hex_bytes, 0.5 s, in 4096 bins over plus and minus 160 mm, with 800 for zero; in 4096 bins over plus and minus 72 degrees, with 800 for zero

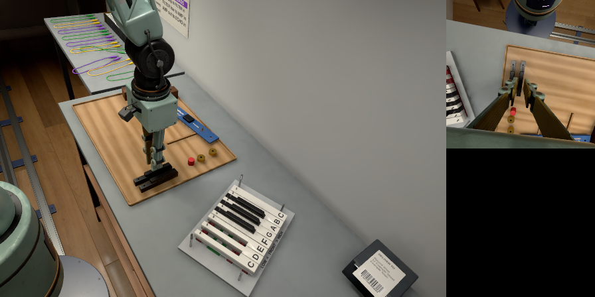R -119 653 612, 0 100 0, -61 0 79, 19. Base. Camera 732, 9 69 72, 99 -13 0

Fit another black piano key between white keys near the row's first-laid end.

7F880691C800800800E49800800800
